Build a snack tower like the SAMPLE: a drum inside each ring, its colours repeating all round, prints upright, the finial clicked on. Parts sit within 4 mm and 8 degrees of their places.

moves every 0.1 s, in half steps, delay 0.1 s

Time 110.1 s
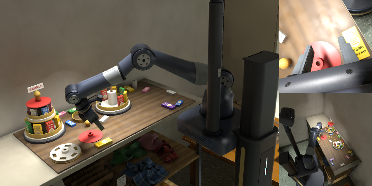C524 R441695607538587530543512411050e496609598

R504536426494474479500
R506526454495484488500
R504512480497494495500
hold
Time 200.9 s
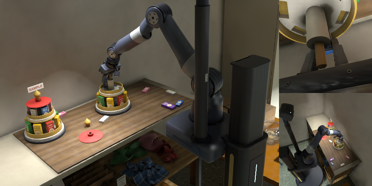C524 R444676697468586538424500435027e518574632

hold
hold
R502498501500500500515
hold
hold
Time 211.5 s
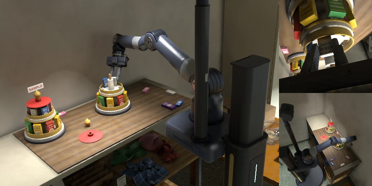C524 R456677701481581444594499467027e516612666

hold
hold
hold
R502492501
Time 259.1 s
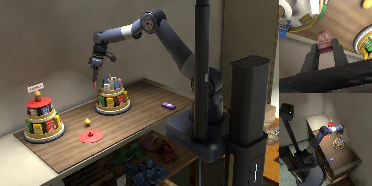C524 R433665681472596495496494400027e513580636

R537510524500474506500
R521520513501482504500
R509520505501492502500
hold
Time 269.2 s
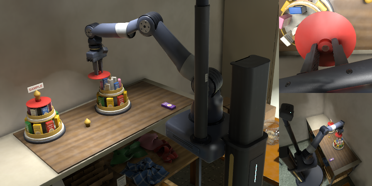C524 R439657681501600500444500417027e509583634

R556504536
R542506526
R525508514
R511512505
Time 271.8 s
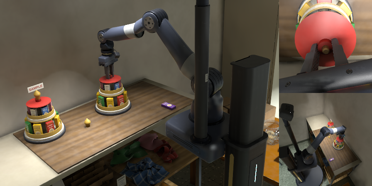C524 R451668689500600500444499417027e514581639

hold
R502498499
hold
hold
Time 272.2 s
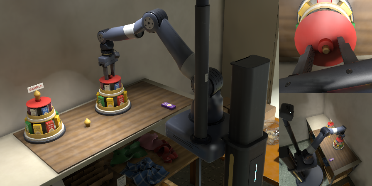C524 R451668689500600500444500417048e514581639

R502496499
R504488499
R503472497
R497450491
R491440476500502500500
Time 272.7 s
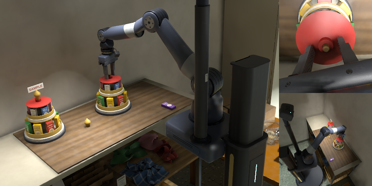C524 R451665689500600500444500417048e514580638

R488454457500504500500
R485484439500508500500
R480518423500512500500
R473546412500516500500
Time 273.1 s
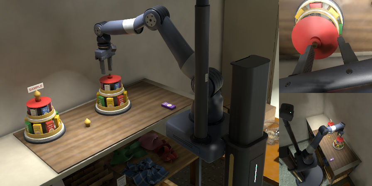C524 R449657682500600500442500418048e515576633

R465562410500518500500
R461568415500518500500
R458568420500518500500
R453570421499518502500
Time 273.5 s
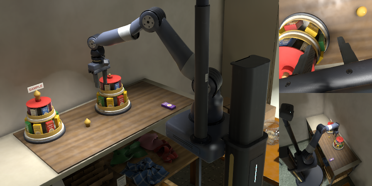C524 R440670661500600500432501427048e510577625

R450572424499518502500
R448574430498518499500
R451572443498516499500
R457568455499514502500
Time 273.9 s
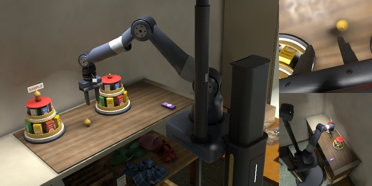C524 R429686645501600500422501437048e499586620

R470550474499510502500
R485528489499506502500
R497510497
hold
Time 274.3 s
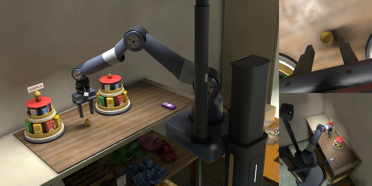C524 R421698638501600500417500444048e491595618

hold
hold
R502506501
R501518502
R501528502
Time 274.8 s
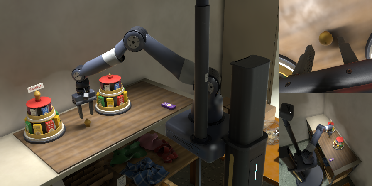C524 R421699638500600500417500444048e491595618

R500530500
R502532501
R502532501
R502526499
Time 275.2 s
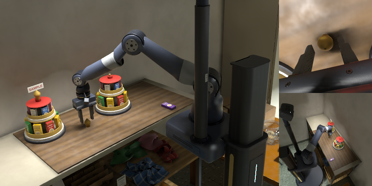C524 R421705638500600500417500444048e489599619

R502518499
hold
hold
hold
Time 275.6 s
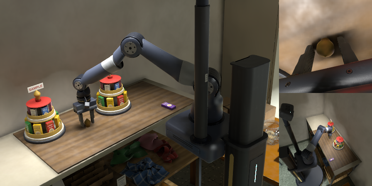C524 R421710638500600500417500444048e488602619

hold
R502498499500500500477
hold
hold
hold
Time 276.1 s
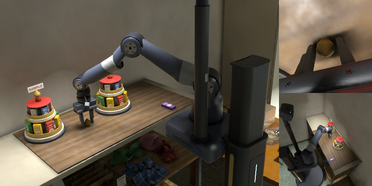C524 R421710638500600500417500444037e488602619

hold
hold
R504492501502500501492
R504480501
R508458509500494500500
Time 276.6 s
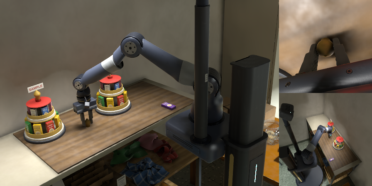C524 R421709639500600500417500444031e488601619

R514432523500484500500
R523414541500476500500
R533406556498470499500
R538406566498466499500
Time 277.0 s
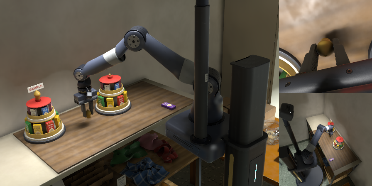C524 R424696644500600500424500435031e493594621

R541406571500464500500
R543408572500464500500
R542410574501464498500
R544414576501464498500
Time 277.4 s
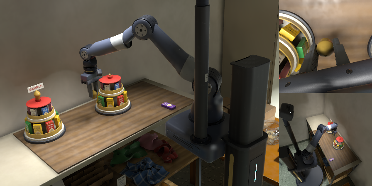C524 R432676659500600499444499417031e503584626

R546418581500464500500
R545432579500466500500
R540450573502470501500
R532472558502476501500
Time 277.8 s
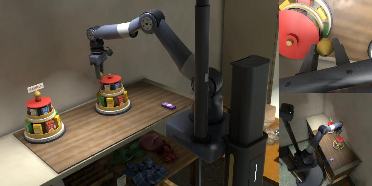C524 R441659676500600499468499405031e511580632

R521492534500486500500
R512500514500494500500
hold
hold
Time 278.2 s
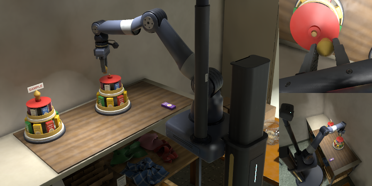C524 R446656685500600499479499402031e513580636

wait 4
R502498499
hold
hold
R513500506
R523504513
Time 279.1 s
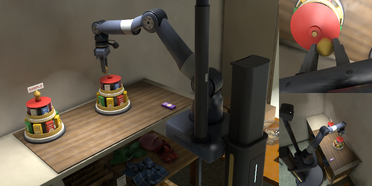C524 R446656685500600499480500402031e513580636

R526508516
R524510516
R518514510
R508514502
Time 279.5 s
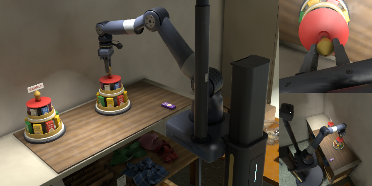C524 R451658689500600499480499402031e515579637

R502510499
R502506499
hold
hold
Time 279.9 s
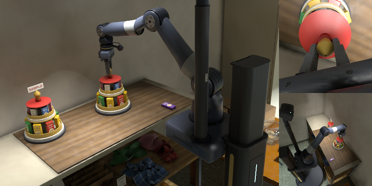C524 R451660689500600499480499402031e515579637

hold
R502500499
R502504499
R502510499
R502512499
R502514499
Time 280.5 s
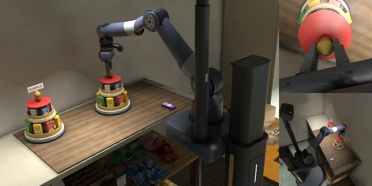C524 R451661689500600499480500402031e515580638

R502518499
R502520499
R501522498
hold
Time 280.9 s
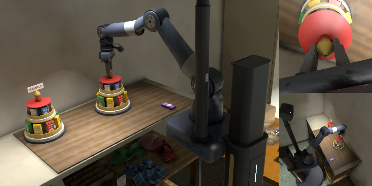C524 R452662689500600500480500402031e515580638

hold
R501518498
R501514498
R501506498
R501500498
R501494498
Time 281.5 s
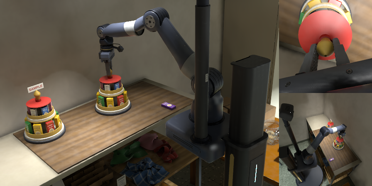C524 R451662689500600500480500402031e515580638

R501492498
R501490498
R501490498500500500500
hold
hold
R502498499
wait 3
R502498499500500500514
hold
hold
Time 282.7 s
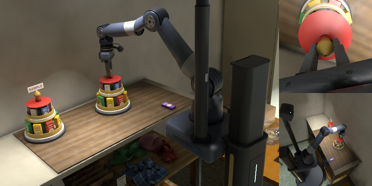C524 R452662689501600500480500402031e515580637

hold
hold
hold
hold
hold
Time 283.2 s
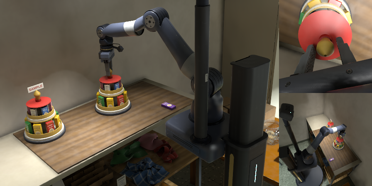C524 R451662689501600500480500402045e515580637

R502494499
R502482499
R502466499
R504450499
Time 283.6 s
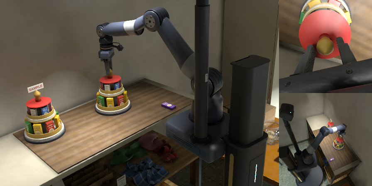C524 R451659689501600500480500402045e515579637

R515440498
R539434497
R562432496
R583436494
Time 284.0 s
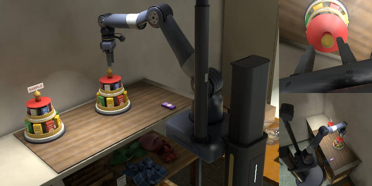C524 R455648688501600500480500402045e519575635

R594448493
R592464493
R575482494
R549498496
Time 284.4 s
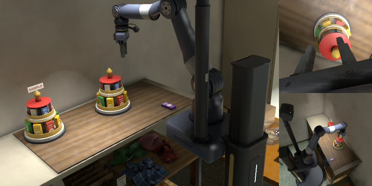C524 R475636687500600500480500402045e533564628

R525504499
hold
R502500499
hold
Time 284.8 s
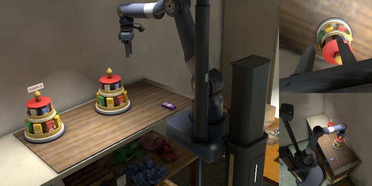C524 R480637687501600500480500402045e537562626

hold
hold
hold
hold
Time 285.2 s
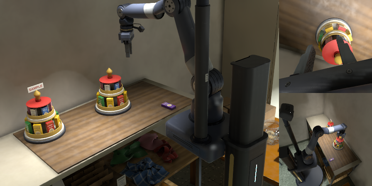C524 R480637687501600500480500402045e537562626

hold
hold
hold
hold
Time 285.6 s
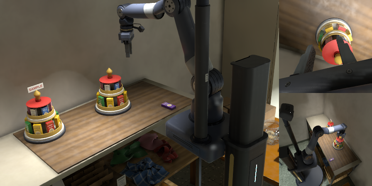C524 R480637687501600500480500402045e537562626

done
